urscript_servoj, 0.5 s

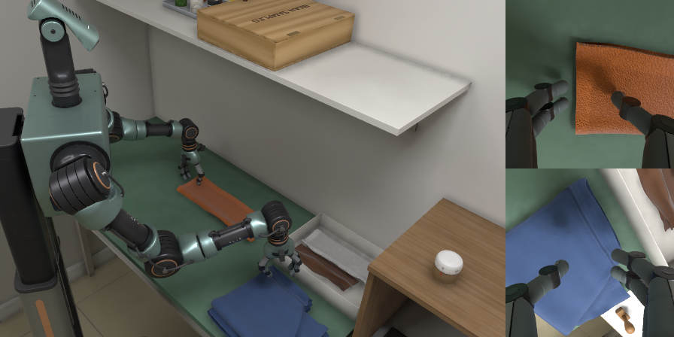R joints 24 -8 82 -4 -97 6, 574 -170 153, 14 6 -99, 99 -8 14, 50, tips 0 -34 145, 12 33 147, -12 33 146. L joints 4 38 70 42 -76 111, 421 506 31, 4 -5 -100, 57 -82 7, 51, tips 0 35 146, 12 -33 147, -12 -33 147. Torso joints 838. Base. Camera 183 -1107 1243, 24 78 -58, 96 -27 4
servoj([0.4158, -0.1339, 1.4269, -0.0700, -1.6946, 0.1068]) # right
rq_move(153) # right
set_thumb([0.000, -0.034, 0.145]) # right
set_index([0.012, 0.033, 0.147]) # right
set_middle([-0.012, 0.033, 0.146]) # right
servoj([0.0626, 0.6566, 1.2211, 0.7327, -1.3222, 1.9449]) # left
rq_move(152) # left
set_thumb([0.000, 0.035, 0.146]) # left
set_index([0.012, -0.033, 0.147]) # left
set_middle([-0.012, -0.033, 0.147]) # left
set_torso([0.838])
set_base([0.000, 0.000, 0.0000])

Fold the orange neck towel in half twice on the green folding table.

set_middle([-0.012, 0.034, 0.146]) # right
servoj([0.0767, 0.6414, 1.1862, 0.7214, -1.3075, 1.9275]) # left
rq_move(151) # left
set_thumb([0.000, 0.035, 0.145]) # left
set_base([0.000, 0.000, -0.0003])
